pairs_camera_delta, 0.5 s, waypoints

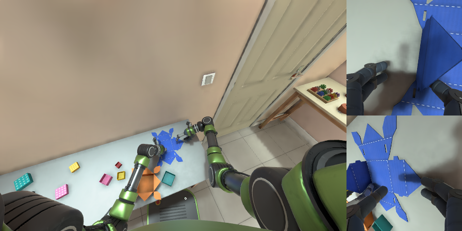R 62 182 928, -50 61 62, 83 14 54, 60, tips 0 -39 145, 12 38 146, -12 38 146. L -117 266 896, -17 38 91, 95 -16 25, 59, tips 0 38 145, 12 -39 147, -12 -38 147. Base. Camera 903, 0 -59 -81

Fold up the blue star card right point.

R: position x=-17 y=+11 z=+10 rotation rx=+0.9 ry=+3.2 rz=-2.4 grip=+1 thumb thumb_x=+0 thumb_y=+0 thumb_z=+0 index index_x=+0 index_y=+0 index_z=+0 middle middle_x=+0 middle_y=+0 middle_z=+0 | L: position x=-3 y=+8 z=+9 rotation rx=-0.9 ry=-1.1 rz=+0.8 grip=+3 thumb thumb_x=+0 thumb_y=+4 thumb_z=+1 index index_x=+0 index_y=+0 index_z=+0 middle middle_x=+0 middle_y=+0 middle_z=+0 | base forward=+0 left=+0 turn_left=+0.0
